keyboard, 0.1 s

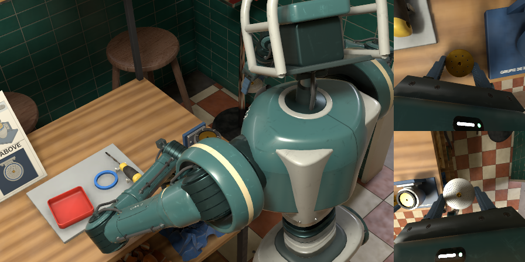R 130 982 1240, -20 96 20, 70 0 71, 68. L -121 1152 977, -9 95 30, 95 0 31, 61. Base. Camera 1172, -3 69 72, 100 5 0

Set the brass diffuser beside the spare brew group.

R> x9 L> f1 z23
